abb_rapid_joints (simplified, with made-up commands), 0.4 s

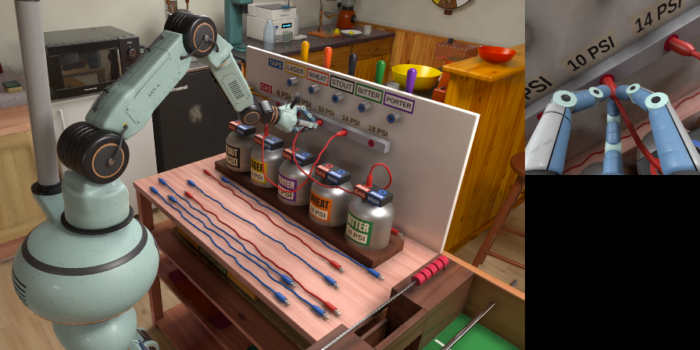R joints -11 43 97 -143 41 -59, 741 49 278, 92 -22 -32, -39 -53 -76, 7, tips 0 -12 145, 9 8 147, -8 7 146. Torso joints 311. Base. Camera -305 -945 844, 57 67 -47, 78 -63 3
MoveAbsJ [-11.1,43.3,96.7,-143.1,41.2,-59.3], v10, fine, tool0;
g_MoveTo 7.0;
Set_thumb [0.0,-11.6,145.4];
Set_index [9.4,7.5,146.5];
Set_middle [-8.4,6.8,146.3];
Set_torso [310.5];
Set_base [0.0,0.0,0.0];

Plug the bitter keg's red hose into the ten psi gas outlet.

MoveAbsJ [-11.3,42.5,98.3,-144.1,42.3,-58.2], v20, fine, tool0;
g_MoveTo 28.8;
Set_thumb [0.0,-24.4,146.4];
Set_index [20.7,12.3,146.9];
Set_middle [-20.8,11.7,146.6];
Set_base [0.5,0.0,0.0];
